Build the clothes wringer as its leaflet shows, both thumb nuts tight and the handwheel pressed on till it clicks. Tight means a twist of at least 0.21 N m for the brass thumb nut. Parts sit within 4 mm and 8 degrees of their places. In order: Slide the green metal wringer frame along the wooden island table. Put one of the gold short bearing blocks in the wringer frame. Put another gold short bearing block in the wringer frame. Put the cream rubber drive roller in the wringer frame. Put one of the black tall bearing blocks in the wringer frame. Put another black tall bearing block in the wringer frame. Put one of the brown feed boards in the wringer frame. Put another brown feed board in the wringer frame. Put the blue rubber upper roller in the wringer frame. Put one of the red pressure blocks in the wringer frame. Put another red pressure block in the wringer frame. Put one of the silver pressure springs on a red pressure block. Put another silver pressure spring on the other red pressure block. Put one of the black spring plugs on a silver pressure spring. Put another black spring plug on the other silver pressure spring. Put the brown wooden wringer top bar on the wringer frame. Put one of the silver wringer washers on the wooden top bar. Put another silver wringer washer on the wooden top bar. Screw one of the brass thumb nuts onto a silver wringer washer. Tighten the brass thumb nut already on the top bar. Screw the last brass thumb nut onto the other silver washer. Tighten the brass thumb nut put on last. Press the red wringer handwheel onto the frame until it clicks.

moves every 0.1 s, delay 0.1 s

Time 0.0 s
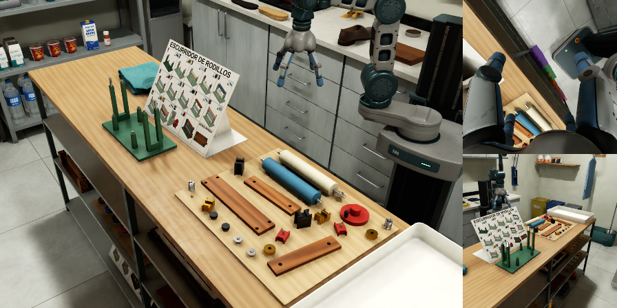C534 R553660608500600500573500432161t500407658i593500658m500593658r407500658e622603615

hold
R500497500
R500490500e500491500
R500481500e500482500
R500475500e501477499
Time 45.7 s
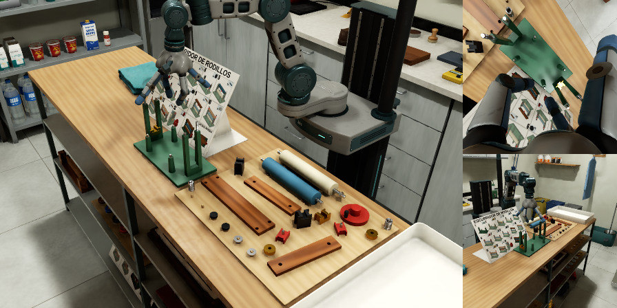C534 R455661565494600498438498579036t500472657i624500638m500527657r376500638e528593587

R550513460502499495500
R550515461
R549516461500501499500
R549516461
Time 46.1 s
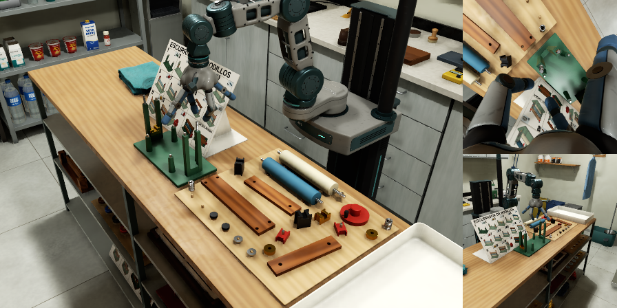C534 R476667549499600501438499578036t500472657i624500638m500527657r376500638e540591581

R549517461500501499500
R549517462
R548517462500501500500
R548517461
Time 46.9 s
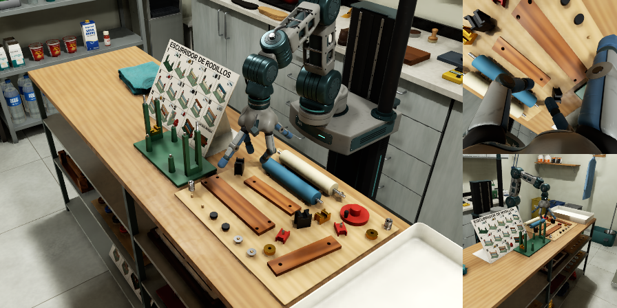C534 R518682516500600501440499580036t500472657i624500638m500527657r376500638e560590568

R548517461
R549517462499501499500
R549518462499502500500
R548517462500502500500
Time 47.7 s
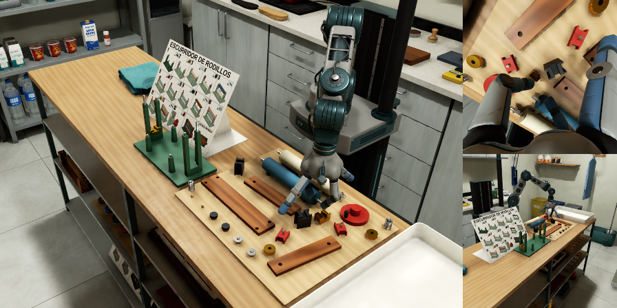C534 R558697485500600502443498582036t500472657i624500638m500527657r376500638e573597545

R502508498
R500503500
R500500500
hold
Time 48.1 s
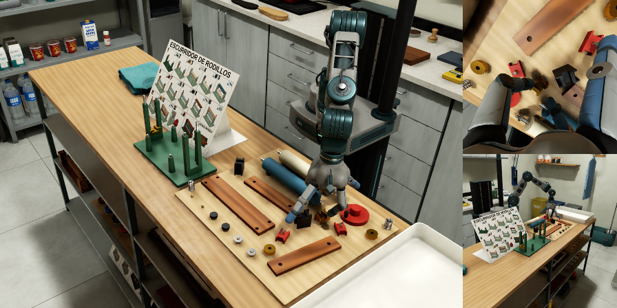C534 R560700483500600501443499582036t500472657i624500638m500527657r376500638e574598543

hold
R500509501499499499500t500502499m500498499
R501517502t500508497i498500502m500489496r502500502
R500518501499499500500t500503499i499500500m500496499r501500500
R500513501t500508497i497500502m500487495r502500502
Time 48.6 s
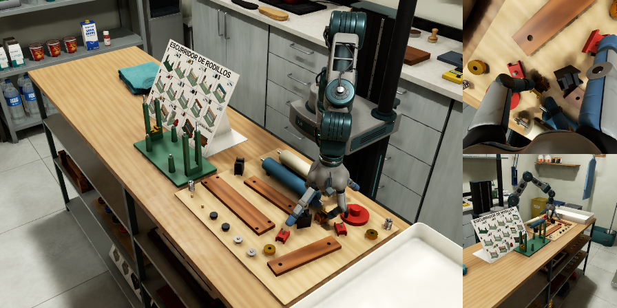C534 R561704483500600500442500581030t500475656i624500638m500524656r376500639e573599542

R500507501t500500501i501500499m500500501r499500499
Rt500505498i497500502m500492496r502500502
Rt500494503i502500498m500509504r498500498
Rt500494503m500511504
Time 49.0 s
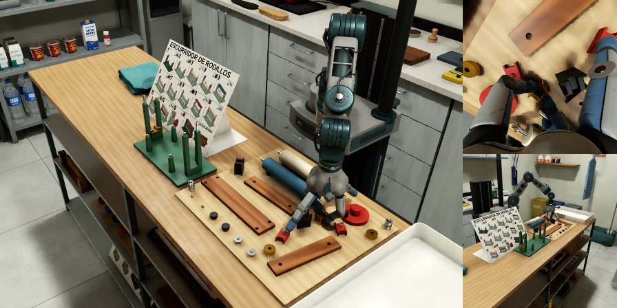C534 R561707483500600499441501581020t500479655i622500640m500518654r377500639e573600540

Rt500497502m500504503r498500498
Rt500509496i497500503m500486494r502500502
Rt500505500i501500499m500496500r500500499
Rt500503501i501500499m500498501
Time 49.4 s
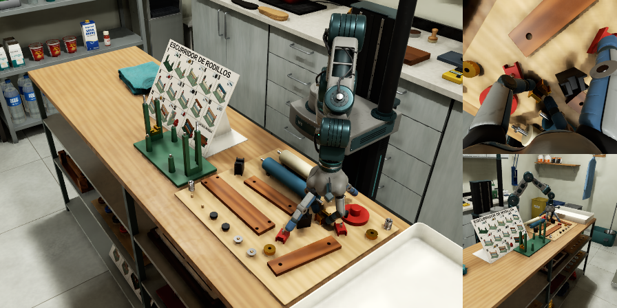C534 R561707483500600499441501581025t500477657i623500639m500521656r376500639e573600540

Rt500501499i501500499m500498499r500500499
R500500500t500509495i496500504m500485492r503500503
Rt500515491i493500506m500476485r507500506
Rm500477486
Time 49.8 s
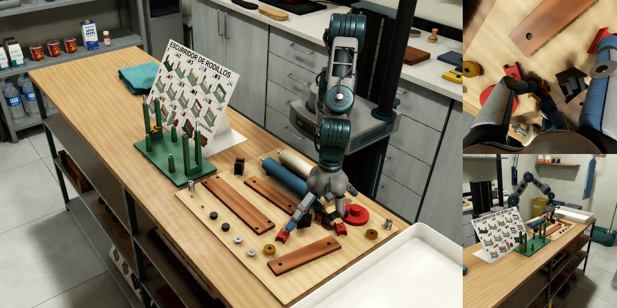C534 R561707483500600499441501581018t500481656i623500639m500518655r377500639e573600540

Rt500515492i493500505m500478487r507500505
Ri493500505r507500505
Ri493500505r507500505
Ri493500505r507500505
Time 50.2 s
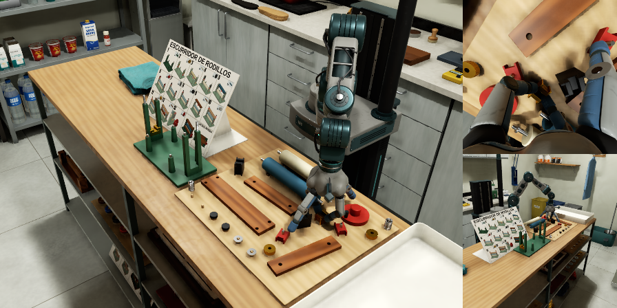C534 R561707483500600499441501581015t500482655i614500646m500516654r386500646e573600540

Ri493500505m500478487r507500505
R500497500i493500504r507500504
R498486501i494500503r507500504
R493474504500501500500
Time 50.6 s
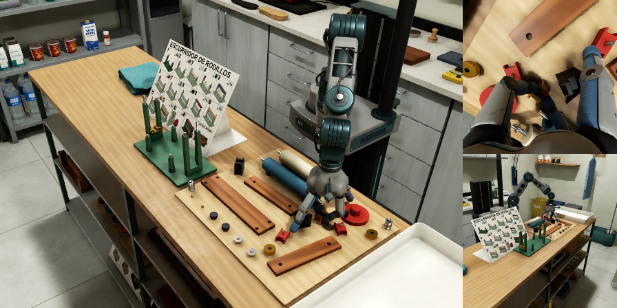C534 R561707483500600499441501581015t500482655i606500652m500516655r394500652e573599540

R478467512i495500502r505500502
R464467520500500500500i495500502r504500502
R455468526501498500500
R452469529501497500500r503500501
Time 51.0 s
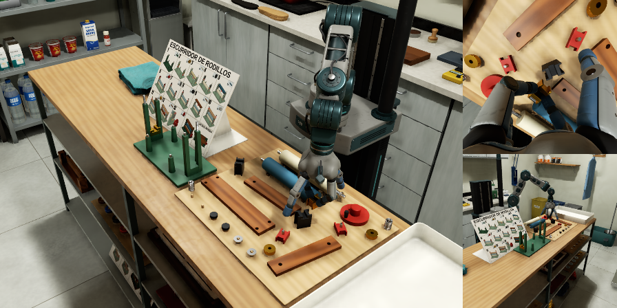C534 R552695487500600499442501581015t500482655i599500655m500516655r400500655e571595549

R450470529500497500500
R449470529500497500500
R450469528501497500500
R451470528501498500500
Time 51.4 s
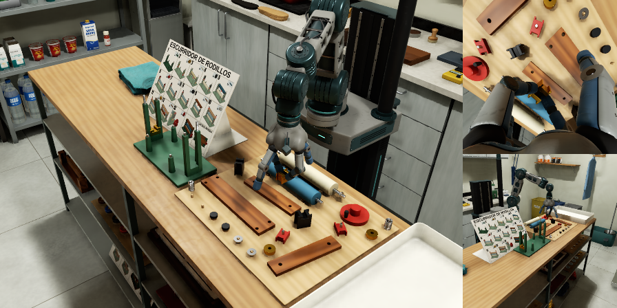C534 R531682500500600499438501579015t500482655i598500655m500516655r403500656e563592560

R450470528501498500500
R450470528500498500500
R450471528499498501500
R450472529498499502500
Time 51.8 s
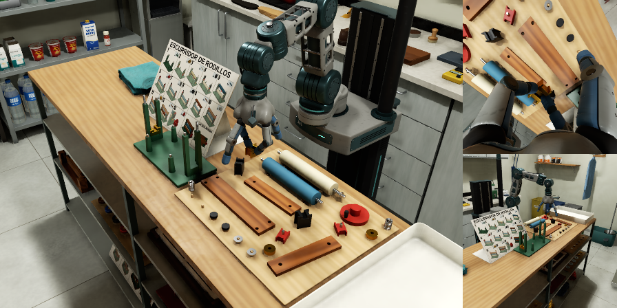C534 R510669511500600499435501576015t500482655i598500655m500516655r403500656e555591567

R449475530497501504500
R448479531496502505500
R447486531497502505500
R447493531499502503500
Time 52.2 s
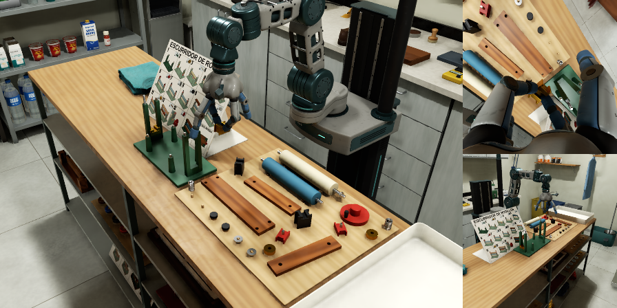C534 R488658524495600495436501576015t500482655i598500655m500516655r403500656e547591573

R454501525503503497500
R465508519506503493500
R480518510505502494500
R494523503
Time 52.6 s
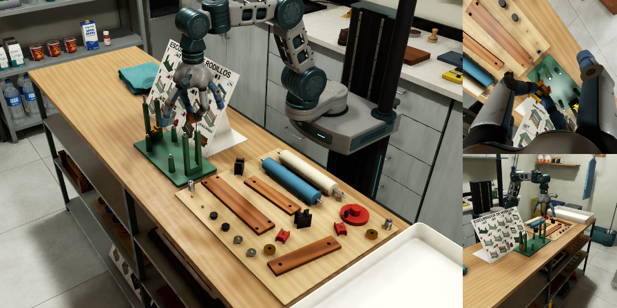C534 R468658535498600498438500579015t500482655i598500655m500516655r403500656e531595573

R501519500
R502512499
R501506500
hold
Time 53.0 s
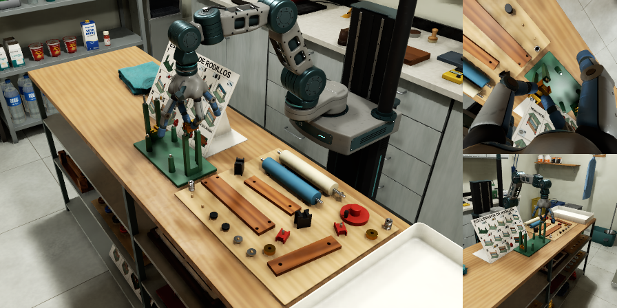C534 R467666536501600500439500579015t500482655i598500655m500516655r403500656e529596572

hold
hold
hold
R500500500
R499502500
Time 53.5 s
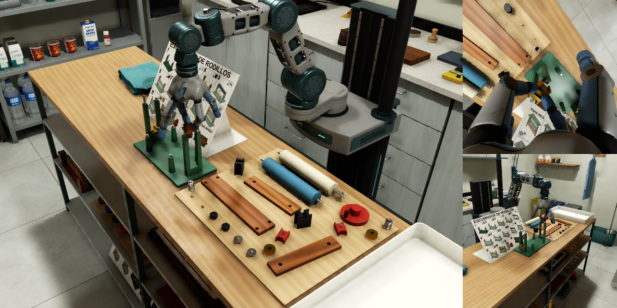C534 R467667536500600500439500579015t500482655i598500655m500516655r403500656e529596572

R499504500
R500504501
R500504501
R500504500
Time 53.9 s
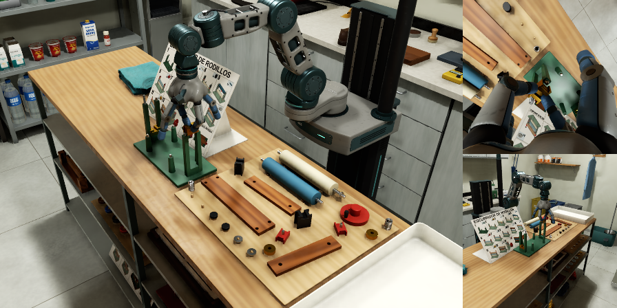C534 R467668536500600500439500579015t500482655i598500655m500516655r403500656e529596572

R500505500
R500505500
R500503500
R500501500
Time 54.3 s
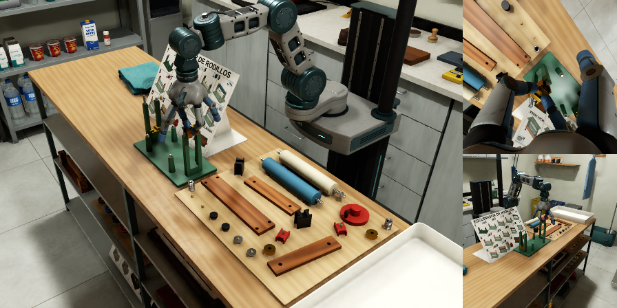C534 R467670536500600500439500579015t500482655i598500655m500516655r403500656e529597572

hold
hold
R500510500
R500521500
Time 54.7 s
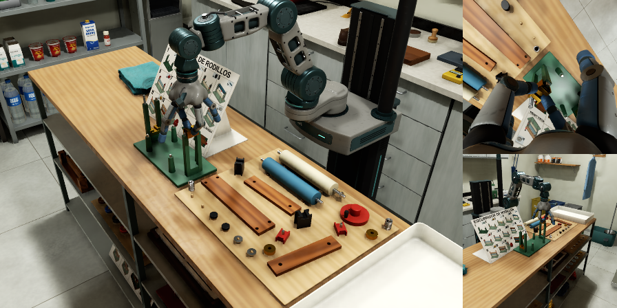C534 R467671536500600500439500579015t500482655i598500655m500516654r403500656e529597572

R500526500
R500526500
R500526500
R500526500
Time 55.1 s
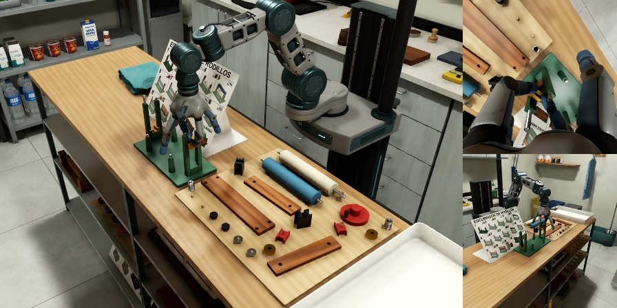C534 R467682536500600500439500579014t500482655i598500655m500515654r403500656e527598571

R500521500
R500515500
R500508500
hold
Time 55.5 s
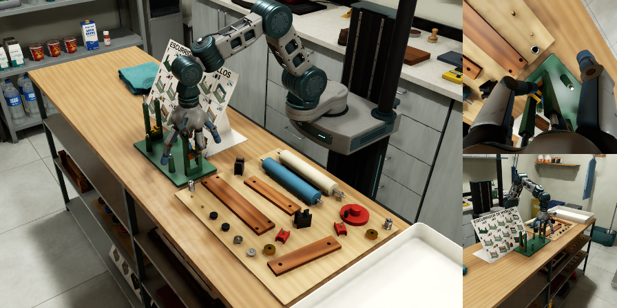C534 R467691536500600500439500579014t500482655i598500655m500515654r403500656e525599569

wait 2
Rt500510495m500483490
Rt500504498m500494497
Rt500499500m500501500
R500500500t500497500m500503500
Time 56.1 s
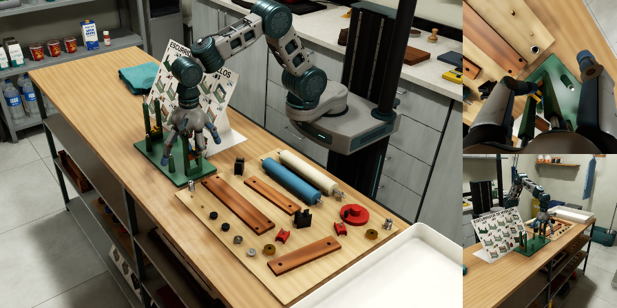C534 R467691536500600500439500579015t500482655i598500655m500516655r403500656e525599569

Rt500495500m500505500
Rt500485501i512500494m500516501r488500494
Rt500487502i518500490m500515502r482500490
Ri515500491r485500491
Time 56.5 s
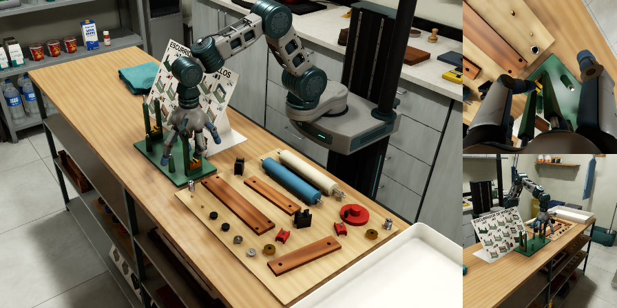C534 R467691536500600500439500579030t500474656i600500654m500523655r401500655e525599569

Ri514500490m500505501r486500490
Ri511500491r489500491
R500498500r491500493
R500486500t500499500
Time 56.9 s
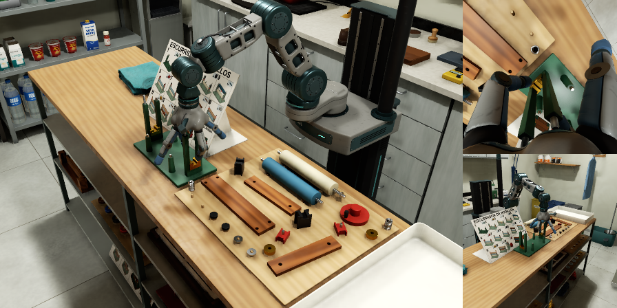C534 R467691536500600500439500579049t500466657i619500642m500534657r382500643e525599569

R500473500i502500498r497500498
R500463500
R500458500i501500499
R500456500
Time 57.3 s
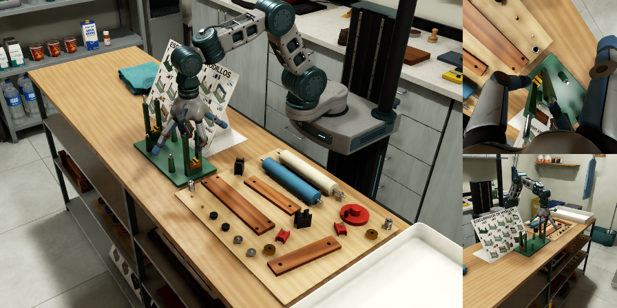C534 R467681536500600500439500579050t500465657i623500638m500534657r376500638e528597571

R502455501500500500500
R509456500498498503500
R519460499496496506500
R539476498497489505500
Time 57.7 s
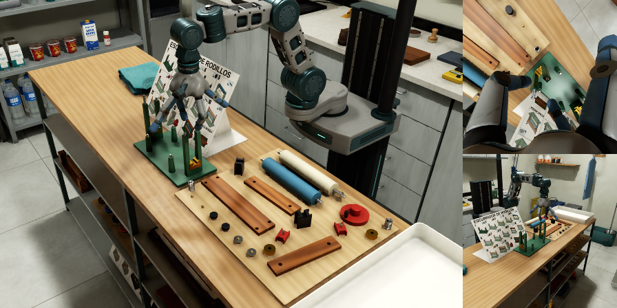C534 R468662536498600498438500579050t500465657i624500638m500534657r376500638e532595573

R556496497500481501500
R562511496503477497500
R561520496505475495500
R559526497505473496500
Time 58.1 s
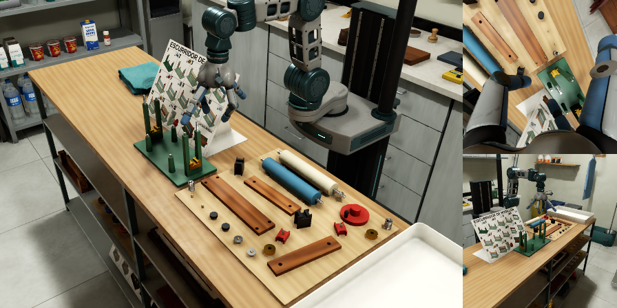C534 R489658535495600496421499562050t500465657i624500638m500534657r376500638e551590579

R558529497503471497500
R558529497501469498500
R557530497501467499500
R557530497501466500500
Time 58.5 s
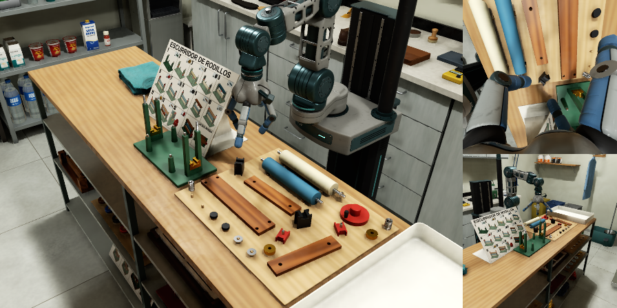C534 R514670533500600499403500523050t500465657i624500638m500534657r376500638e563589584

R557530497500466500500
R557530497500465499500
R554528498500466499500
R538520499500476499500
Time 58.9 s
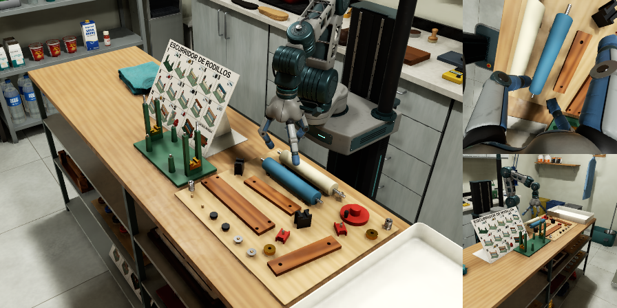C534 R538683532499600500404499472050t500465657i624500638m500534657r376500638e572590590

R520511500500488499500
R511507499500494499500
R511507499500494500500
R512507499500494500500
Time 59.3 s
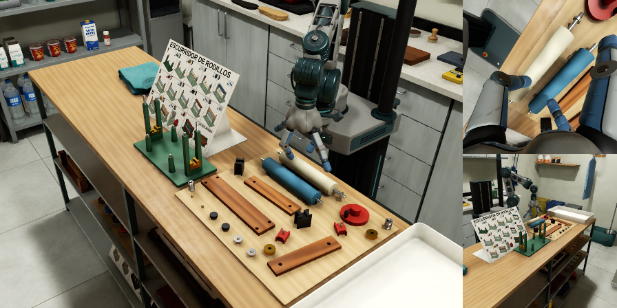C534 R550689532500600500414500449050t500465657i624500638m500534657r376500638e573590592

R510506499500494500500e483499503
R509507499500495499500e467498505
R506510500500497499500e469498501
R505510501e479498497
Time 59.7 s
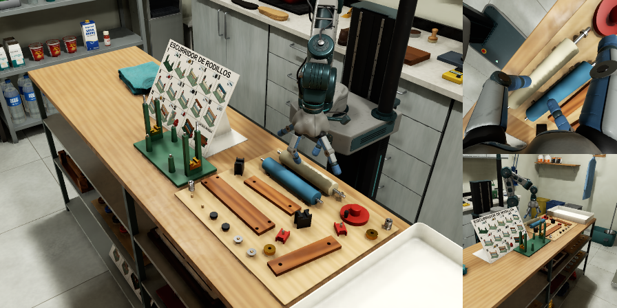C534 R555692531499600500419500442050t500465657i624500638m500534657r376500638e567590592

R503506500499499500500e488498498
R500502501e493499500
R500501501e495500500
Re496500500
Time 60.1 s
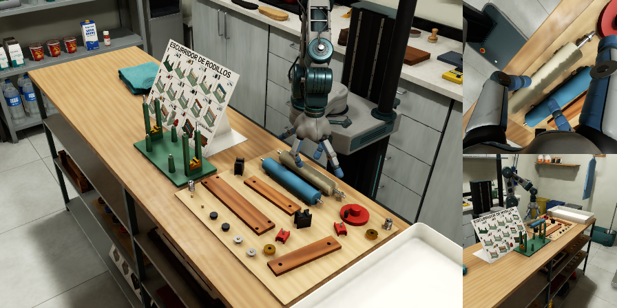C534 R556695532499600500420499440050t500465657i624500638m500534657r376500638e560589591

hold
hold
R500508500
R501517500501500499500e495499486
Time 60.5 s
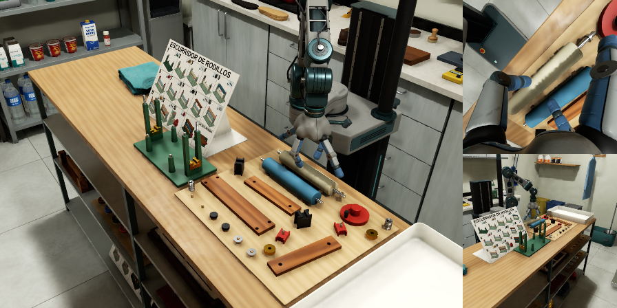C534 R556695532500600500420499440050t500465657i624500638m500534657r376500638e559589591

R501520501e491499483
R500518501e492500485
R500515501e494500487
R500512500e496501490
